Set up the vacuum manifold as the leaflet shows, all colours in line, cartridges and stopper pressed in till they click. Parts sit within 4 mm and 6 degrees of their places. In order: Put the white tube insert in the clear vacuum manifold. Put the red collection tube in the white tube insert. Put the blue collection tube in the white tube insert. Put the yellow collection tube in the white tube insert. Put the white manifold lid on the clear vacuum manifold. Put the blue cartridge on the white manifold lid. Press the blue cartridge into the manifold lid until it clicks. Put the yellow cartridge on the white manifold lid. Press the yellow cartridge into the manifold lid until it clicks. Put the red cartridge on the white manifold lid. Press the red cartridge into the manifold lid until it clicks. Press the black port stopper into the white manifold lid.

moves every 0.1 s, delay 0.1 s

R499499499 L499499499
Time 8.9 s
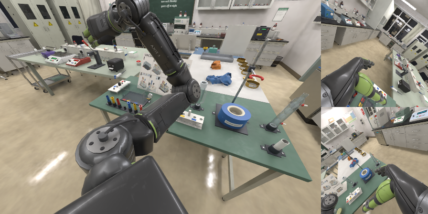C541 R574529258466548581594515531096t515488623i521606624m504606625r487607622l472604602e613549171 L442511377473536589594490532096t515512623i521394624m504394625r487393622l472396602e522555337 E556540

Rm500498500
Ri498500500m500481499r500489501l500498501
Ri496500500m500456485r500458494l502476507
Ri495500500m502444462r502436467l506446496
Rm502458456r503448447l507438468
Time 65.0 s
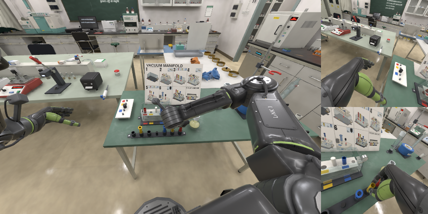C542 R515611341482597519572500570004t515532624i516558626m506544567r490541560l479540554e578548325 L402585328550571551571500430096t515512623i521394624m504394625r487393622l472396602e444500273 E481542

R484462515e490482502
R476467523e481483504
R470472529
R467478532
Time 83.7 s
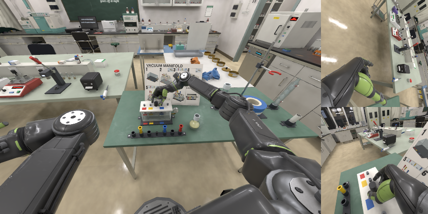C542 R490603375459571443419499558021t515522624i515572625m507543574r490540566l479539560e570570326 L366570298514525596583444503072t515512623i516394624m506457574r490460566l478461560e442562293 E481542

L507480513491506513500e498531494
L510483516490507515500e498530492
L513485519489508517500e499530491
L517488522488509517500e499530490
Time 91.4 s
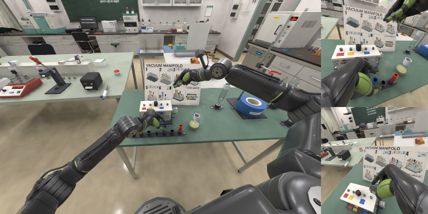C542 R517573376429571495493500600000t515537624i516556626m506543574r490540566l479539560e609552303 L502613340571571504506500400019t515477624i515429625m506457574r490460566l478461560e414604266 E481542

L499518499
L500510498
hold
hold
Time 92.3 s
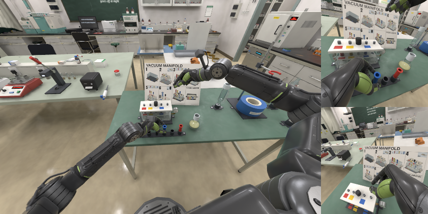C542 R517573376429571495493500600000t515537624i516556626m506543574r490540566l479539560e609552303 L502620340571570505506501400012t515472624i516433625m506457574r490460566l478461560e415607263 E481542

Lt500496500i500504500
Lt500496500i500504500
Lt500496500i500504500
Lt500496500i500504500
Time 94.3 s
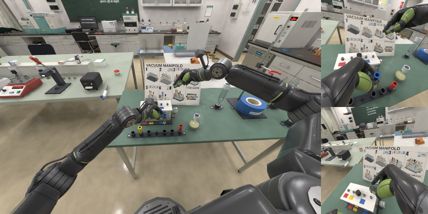C542 R517573376429571495493500600000t515537624i516556626m506543574r490540566l479539560e609552303 L502600346571571505506501400003t515465625i516440625m507456565r490459558l478460553e415599271 E481542

L494470539
L494476542
L494480542
L494487538
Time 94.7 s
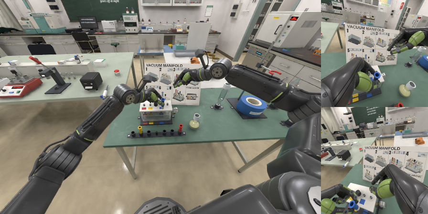C542 R517573376429571495493500600000t515537624i516556626m506543574r490540566l479539560e609552303 L499588363571571504506500400003t515465625i516440625m507455565r490458558l478459552e420587281 E481542

L495494531
L496503518
L498509507
L498508502
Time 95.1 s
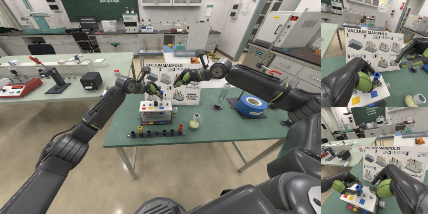C542 R517573376429571495493500600000t515537624i516556626m506543574r490540566l479539560e609552303 L497587374571571504506500400003t515465625i516440625m507455565r490458558l478459552e426580286 E481542

Lt502492497r500499499l500499500
hold
hold
R490504498 L500501498500499500500
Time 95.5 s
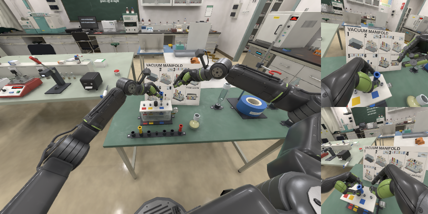C542 R517573376429571495493500600000t515537624i516556626m506543574r490540566l479539560e609552303 L497589375571571505506501400003t516465624i516439625m507455565r490458557l478459552e426581286 E481542

R479509497 L500503497
R468511496 L499504498
R463511497 L499503499500500499500
R468511497e484501516 L499501499
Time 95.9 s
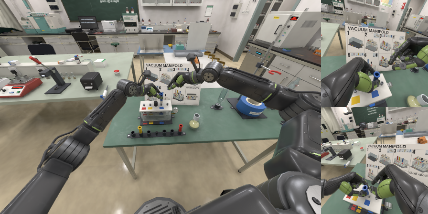C542 R507576375429571495493500600000t515537624i516556626m506543574r490540566l479539560e605553307 L497590375571570506507501400003t516465624i516439625m507455565r490458557l478459552e426582285 E481542

R477510497 Lt500493498
R488504498
hold
hold
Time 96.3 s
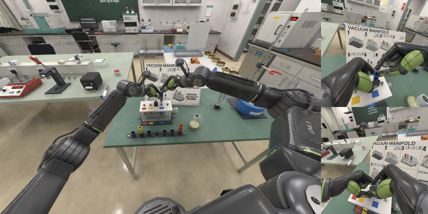C542 R499580375429571495493500600000t515537624i516556626m506543574r490540566l479539560e600554312 L498591375571570505507501400002t517465624i516439625m507455565r490458557l478459552e427582285 E481542

R500499498
hold
R499502499 Lt499493499
R500505500
R500507500
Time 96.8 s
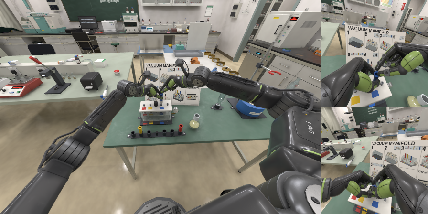C542 R499581375429571495493500600000t515537624i516556626m506543574r490540566l479539560e600554312 L498591375571570505507501400003t516465624i516439625m507455565r490458557l478459552e427582285 E481542

R500507499
R499507498 L500501499
R499506498
R499508498 L500502498
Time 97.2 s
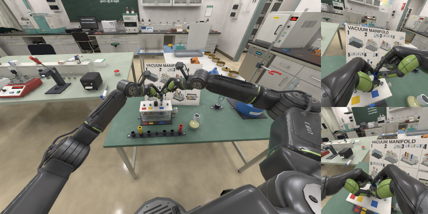C542 R499584375429570495493500600000t515537624i516556626m506543574r490540566l479539560e600555312 L498591375571570505507501400003t516465625i516439625m507455565r490458557l478459552e427582285 E481542

R500511499 L500503499
R500514499 L500503499
R500516498i499501500 L500503499
L500503499t498494498i501508498
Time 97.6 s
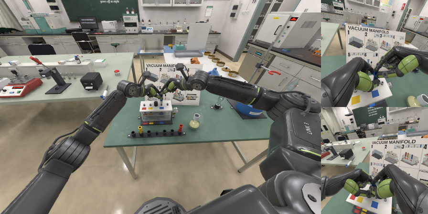C542 R499584376428569496493498600000t516537624i517556626m506543574r490540566l479539560e600556312 L497591375571570506507501400002t516464625i516439625m507455565r490458557l478459552e427583286 E481542

R500515497497500498500t498500501
Rt497500501
hold
R500516497t496499500
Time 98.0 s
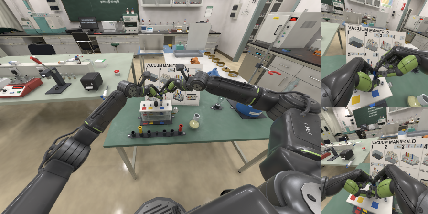C542 R499584376427569496493498600000t517539624i517557626m506543574r490540566l479539560e600556312 L497591375571570506507501400001t516463624i516438626m507455565r490458557l478459552e427583286 E481542

R500517497t495498500i498499499
R500519497t495497500 Lt498496498
Ri498498499
R501519497t494497500
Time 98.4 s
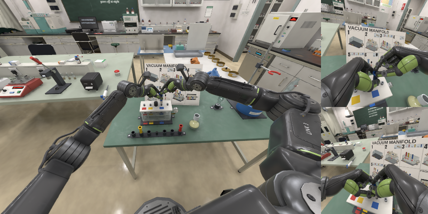C542 R499584376427568497493497600000t517539624i516558626m506543574r490540566l479539560e600557312 L497591375571570506507501400001t516463624i516438626m507455565r490458557l478459552e427583286 E481542

hold
Rt494497500
Rt497502499i500497499
R500514497t499507498i501494498m500500497r500500498l500500498
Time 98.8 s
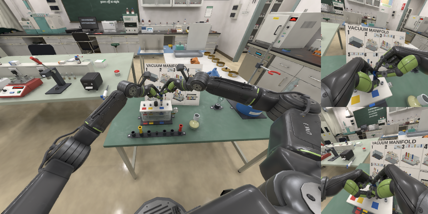C542 R499584376427568497493497600000t517538624i516557625m506543574r490540566l479539560e600557312 L498591375571570506507501400002t516463624i516438626m507455565r490458557l478459552e427583286 E481542

R500509497t499508498i501493498r500500497l501500497
R499504497m500500497
R499499497i500493498m500500498r500500498
R499493497t499504498i500496498m500500499
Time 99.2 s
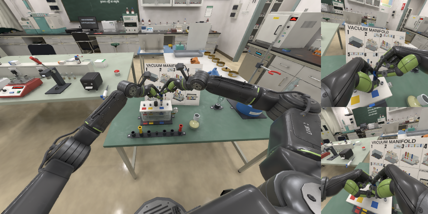C542 R499584376428569496493499600000t517539624i517556625m506543571r491540564l479539557e600556312 L498591375571570506507501400002t516464624i516439626m507455565r490458557l478459552e427583285 E481542

R500487499t498496500i499504500m500500502r500500502l500500501
R508481500t499493501i499508501l500500502 L499499498
R518480500t499492501 L499497498t497495499i501509497
R528481500m500500502r499501501 L500495498
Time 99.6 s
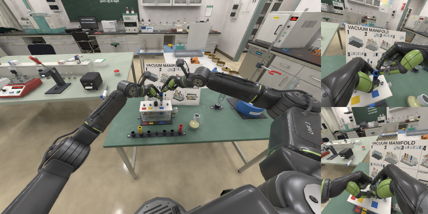C542 R501580375429570495493500600000t516538623i516556624m506543572r491540565l479539558e601555311 L498591375571570506507501400002t516464624i516439625m507455565r490458557l478459552e427583285 E481542

R533485501l500500501e517494484 L500494498
R530489501e515495486 Lt501495499i501504499r500500501
R522492500r500500501 Lt503495499m500500502r500501502l501501501
R511496499 Li500503499l501501502
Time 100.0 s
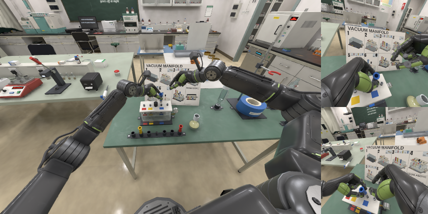C542 R513574376429570495493500600004t515533624i516560625m506544574r490540566l479539559e607553305 L497590375571570505507501400002t512466624i516441625m507455565r490458557l478459552e426582285 E481542

L499498499m500501502r500501502
Lm500500502
hold
hold
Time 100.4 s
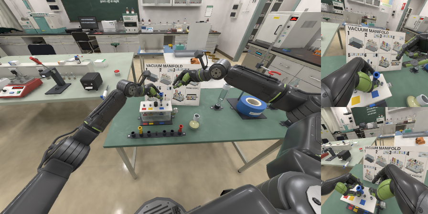C542 R516573376429570495493500600005t515533624i516560625m506544574r490540566l479539559e608553303 L497590375571570505507501400002t515465624i516440625m507456567r490459560l479460554e426582285 E481542

L501499498500500501500e499495503
L501500498499500502500e498491504
L501501499499500502500e499492503
L500501499e499494502
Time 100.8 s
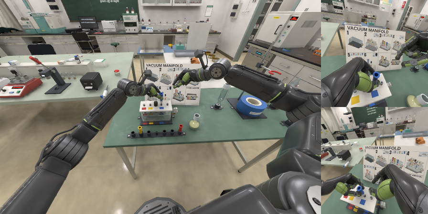C542 R516573376429570495493501600005t515533624i516560625m506544574r490540566l479539559e608553303 L498590375570571505507500400003t515465624i516440625m507456568r490459560l479460554e426580286 E481542

L499502499
L499502499
hold
hold
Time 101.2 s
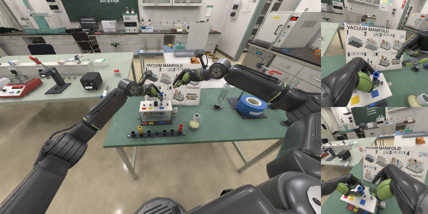C542 R516573376429570495493500600005t515533624i516560625m506544574r490540566l479539559e608553303 L498591375570572505507500400002t515465624i516440625m507456568r490459560l479460554e425579286 E481542

L499500498
hold
R498500499t500504500i500497500
R490504498
